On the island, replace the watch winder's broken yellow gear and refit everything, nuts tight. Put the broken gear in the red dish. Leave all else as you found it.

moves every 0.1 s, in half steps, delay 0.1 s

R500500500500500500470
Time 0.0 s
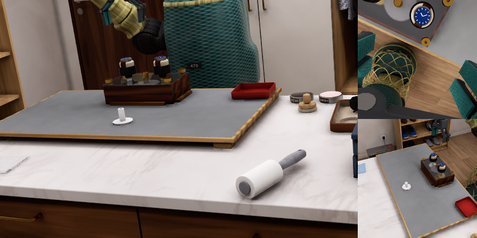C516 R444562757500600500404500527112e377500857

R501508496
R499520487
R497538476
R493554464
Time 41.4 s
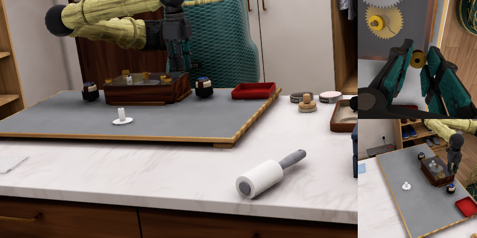C516 R487599739500600500560500580022e382557796

R502474497500556500500e507474507
R502472482500582500500e514468505
R501480462498598499500e522466500
R504488440498604499500e533466494
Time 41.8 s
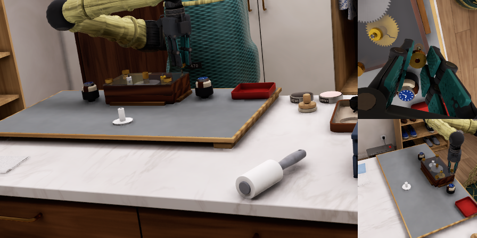C516 R487594735500600500594500534022e385550797

R508498428499606502500e543472486
R506508420499606502500e547478481
R506516420497604501500e547484481
R505520421497606501500e548488479
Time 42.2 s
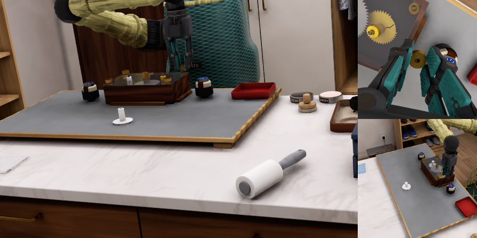C516 R489595718500600501589500455022e396545793

R507522422497606501500e548492479
R507530425497606501500e552494477
R506536430497606501500e551498479
R504542440497606501500e544500481
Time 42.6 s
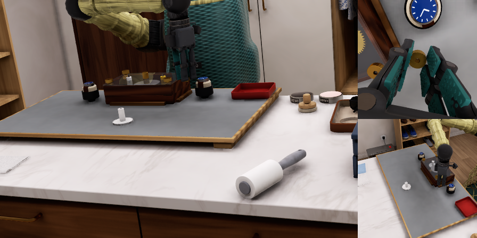C516 R490601702500600501529501404022e407544788

R502548453497606501500e534502485
R501554474497604501500e521502490
R501554491498600499500e511496498
R500544500498586499500e507494500
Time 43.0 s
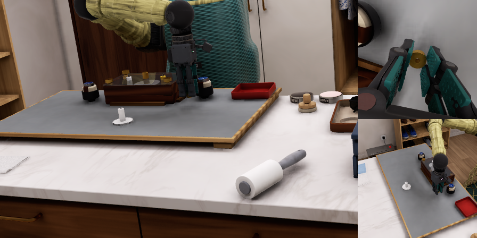C516 R491613695500600500451500413022e413544786

R499534502500568500500e504496501
R500522500500540500500e503500499
R500510500500514500500
hold
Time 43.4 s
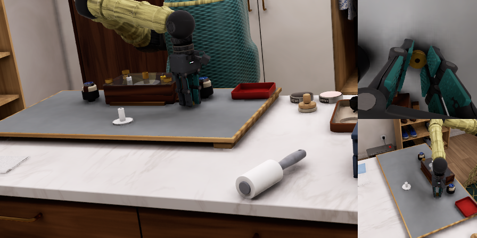C516 R491617695500600500425500433022e414544786

hold
R502508501500498500514
hold
hold
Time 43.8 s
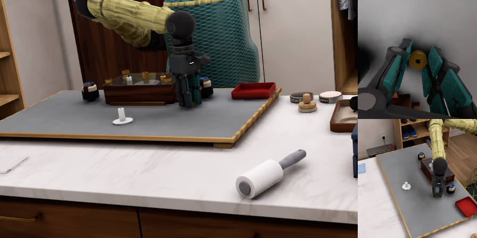C516 R491619695500600500426500433037e414544786

R500498500500500500500
hold
hold
R500492500500526500500
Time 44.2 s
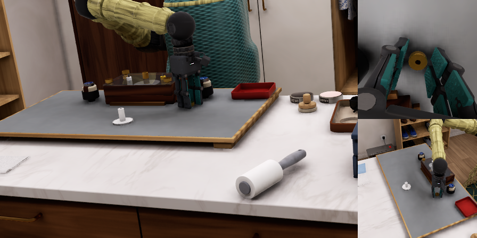C516 R491619695500600500426500433037e414544786

R500484500500556500500e512476508
R502472501500582500500e517466511
R502466501498598499500e519458515
R499456502498604499500e523450520
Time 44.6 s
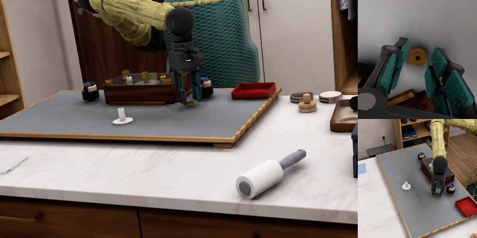C516 R491613695500600500401500485037e417537788

R497450505500606500500e525446524
R492446509500606500500e523444527
R488448514500606500500e519442532
R482452519498606499500e513442538
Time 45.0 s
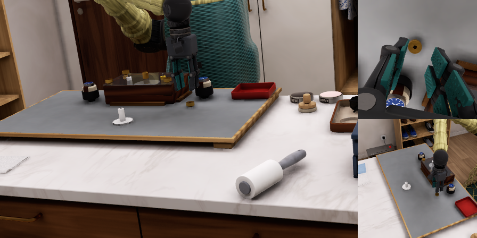C516 R489602697500600500421500562037e422524795

R479456524498606499500e513440542
R473462530501606498500e512438547
R469470535501606498500e511440548
R467480538500606500500e511442551
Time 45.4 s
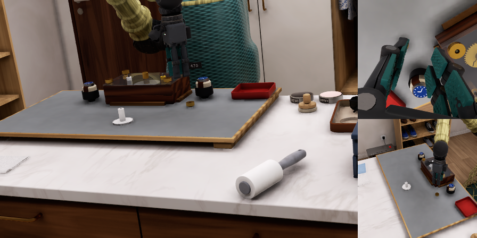C516 R483594703500600500491500600037e424511805

R467488538500606500500e517444553
R469494535500606500500e527448550
R475498529500602500500e552446547
R483500522500588500500e589444543
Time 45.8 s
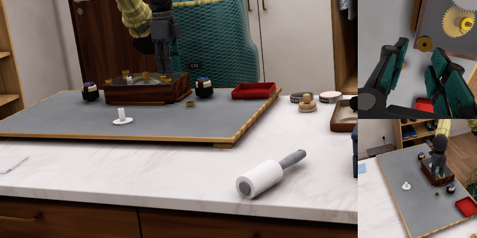C516 R476593711500600500565500576037e431499816

R488500514500568500500e606454536
R495498504500536500500e570476521
R497500501
hold
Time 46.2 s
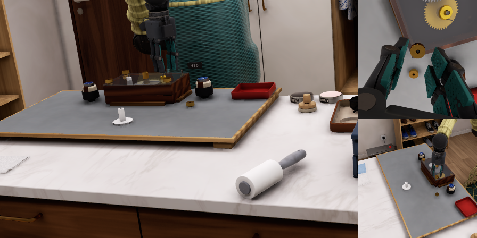C516 R475593713500600500586500551037e446492821

R502500501499500502500
hold
R502500501
hold
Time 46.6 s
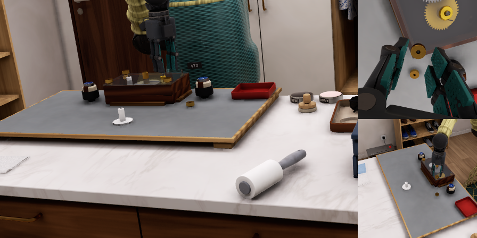C516 R475593713500600499586501551037e446492821

hold
R500500500
hold
hold
R502512501
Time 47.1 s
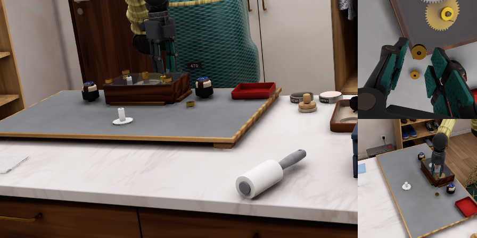C516 R475593713500600499586501551037e446492821

R503524502e518502495
R502532501e531502494
R502532501e523504491
R502522501e509506494
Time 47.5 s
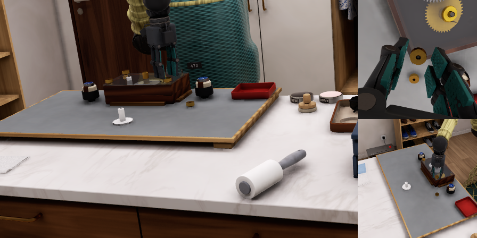C516 R475600713500600500586500551037e450493820

Re501504496
R500500500
hold
R500500500500500500476
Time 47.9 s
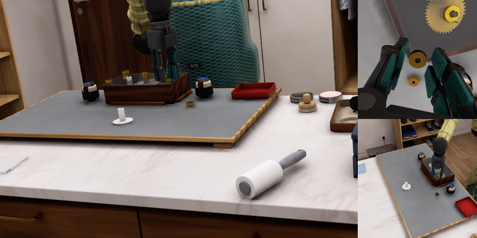C516 R475601713500600499586501551037e450493820

hold
hold
hold
hold
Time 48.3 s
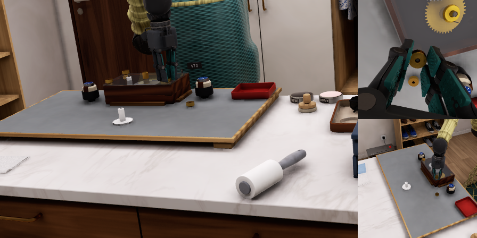C516 R475601713500600499586500551023e450493820

hold
R500500500502452501500
R500500500502406501500
R499500502501390498500e414522485
R499500502501390498500
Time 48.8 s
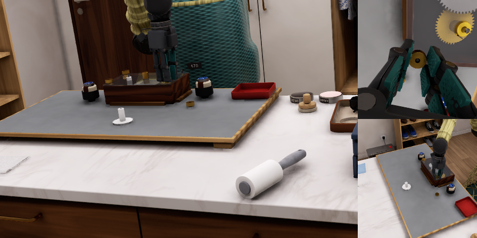C516 R475601713499600500545501589023e439496818

R498502499503388499500e414532481
R500502500502388501500
R498502499503388499500e424540480
R498502499503388499500
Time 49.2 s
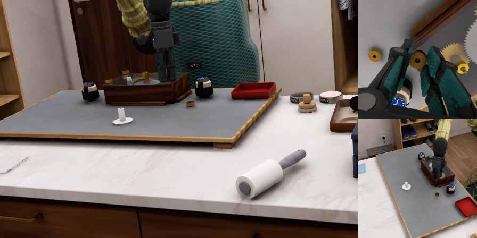C516 R475601713499600500462500592023e423503813

R498502499501390498500e434546480
R498502499500390500500e437548479
R498502499502390501500
R498502499502390501500e451546479
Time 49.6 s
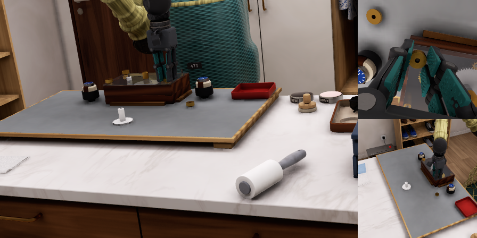C516 R475600713500600500405500532023e410512809

R501504498500388500500
R501504498500388500500e460548480
R501504498502392501500
R501504498502394501500e466546482
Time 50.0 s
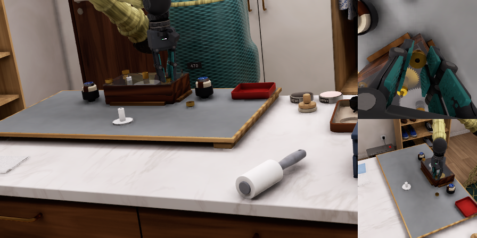C516 R475600713500600500413500451023e401522806

R501504498500394500500
R501504498500394500500e472542484
R501504498500394500500
R501504498500394500500e478542485
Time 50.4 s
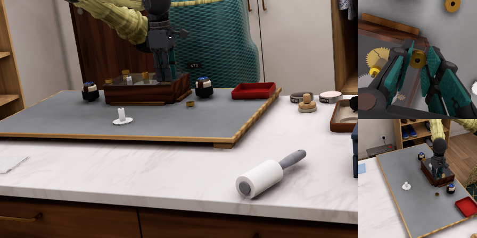C516 R475600713500600500476500403023e395531802

R503504499500394500500
R503504499502392501500e483540486
R503504499502392501500
R502504501500394500500e485538487
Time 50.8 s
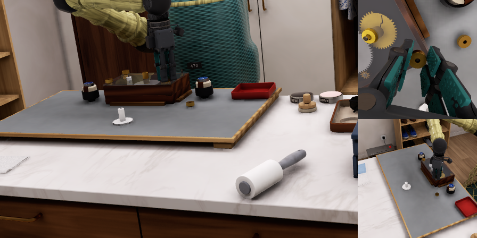C516 R475600713500600499554500416023e392539799

R502504501503396499500
R502504501502398501500e489536488
R502504501502398501500
R502504501502398501500e493532488
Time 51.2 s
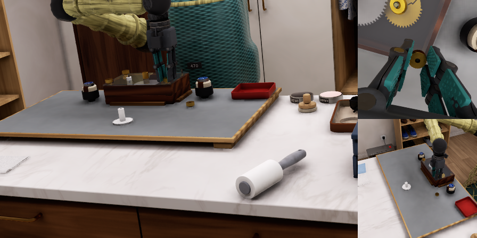C516 R475600713500600499598500479023e389546797

R502504501502398501500
R502504501502398501500e495530489
R502504501502404501500
R502504501502438501500
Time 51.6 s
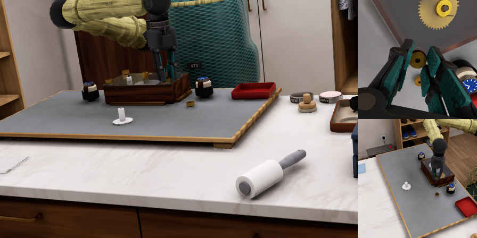C516 R475600713500600500585500552023e388552795

hold
R502506501500496500500
hold
hold
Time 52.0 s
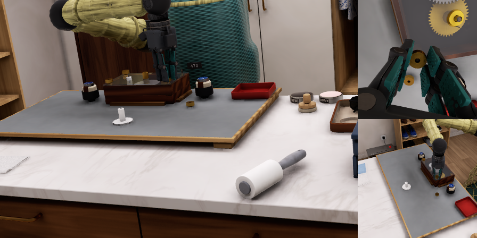C516 R475600713500600499579500561022e387552795

R502506501502502501513
hold
hold
R502500501500500500500
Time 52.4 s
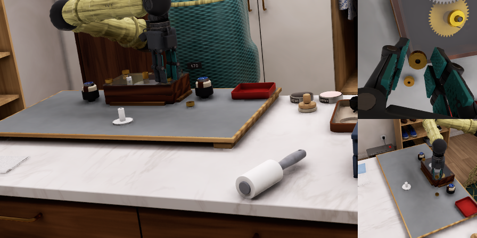C516 R475601713500600500580500560036e388553795

R502498501500504500500
R502500501500538500500e499496502
R502500501500578500500
R500500500500598500500e504478508
